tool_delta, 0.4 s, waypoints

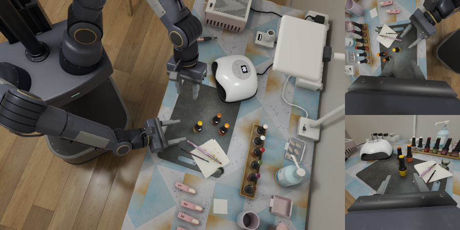R 59 958 279, 90 34 28, 29 1 -96, 58. L 77 800 362, 10 94 -33, -87 24 42, 45. Camera 1017, 3 94 33, 100 -4 0

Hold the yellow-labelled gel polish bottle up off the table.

R496500507500500500500 L502498504499500501500
